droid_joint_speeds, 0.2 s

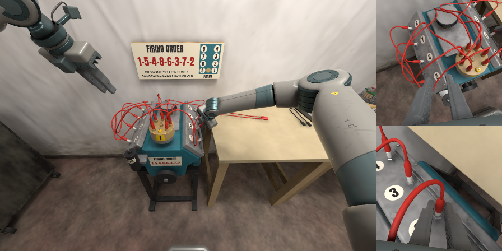R joints 101 22 -121 92 65 -48 144, 768 -84 39, 52 11 -85, -71 -50 -50, 20. L joints 128 58 -97 115 99 -84 46, 585 295 368, 46 -11 -88, -22 -98 1, 25. Torso joints 655. Base. Head 0 40. Camera 141 1 570, 76 0 -65, 0 -100 0

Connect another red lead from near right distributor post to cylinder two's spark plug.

[0.00, 0.00, 0.00, 0.00, 0.00, 0.00, 0.00, 0.80, 0.00, 0.00, 0.00, 0.00, 0.00, 0.00, 0.00, 0.80, 0.000, 0.000, 0.000, 0.00, 0.00, 0.00]
